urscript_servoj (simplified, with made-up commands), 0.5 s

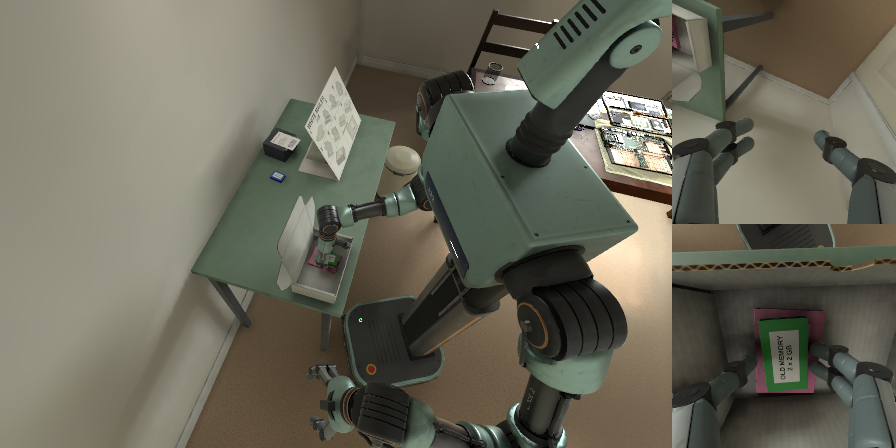R joints -16 -1 95 1 -78 -65, 322 -222 835, 2 3 -100, 43 90 4, 58, tips 0 -38 145, 12 37 146, -12 37 146. L joints -7 33 136 39 -92 -70, 427 252 1138, 42 -22 -88, 15 97 -17, 66, tips 0 42 146, 12 -41 147, -12 -41 146. Torso joints 926. Base. Camera 431 304 1906, -13 -52 -84, -98 18 5
right: servoj([-0.2744, -0.0229, 1.6516, 0.0119, -1.3562, -1.1309])
right: rq_move(138)
right: set_thumb([0.000, -0.038, 0.145])
right: set_index([0.012, 0.037, 0.146])
right: set_middle([-0.012, 0.037, 0.146])
left: servoj([-0.1271, 0.5832, 2.3653, 0.6848, -1.6054, -1.2156])
left: rq_move(122)
left: set_thumb([0.000, 0.042, 0.146])
left: set_index([0.012, -0.041, 0.147])
left: set_middle([-0.012, -0.041, 0.146])
set_torso([0.926])
set_base([0.000, 0.000, 0.0000])

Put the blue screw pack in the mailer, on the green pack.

right: servoj([-0.3690, -0.0128, 1.8810, 0.0410, -1.4300, -1.1235])
right: rq_move(134)
right: set_thumb([0.000, -0.039, 0.145])
right: set_index([0.012, 0.039, 0.146])
left: servoj([-0.1306, 0.5871, 2.3694, 0.6857, -1.6028, -1.2120])
left: rq_move(121)
left: set_index([0.012, -0.042, 0.147])
set_base([0.000, 0.000, 0.0001])
